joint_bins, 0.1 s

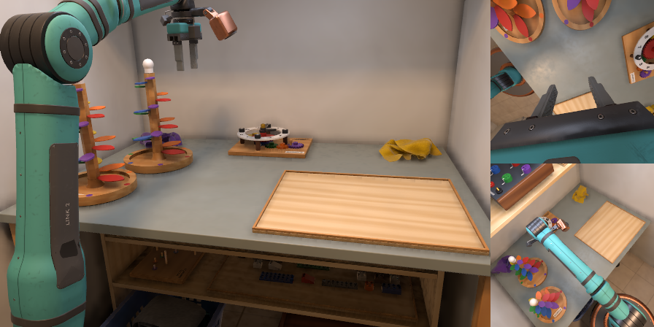R joints 7 8 71 0 101 99, 713 -75 365, 0 0 -100, 97 -26 0, 60. Base. Camera -456 -512 456, 93 22 -31, 21 -98 -4

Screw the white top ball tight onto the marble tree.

done
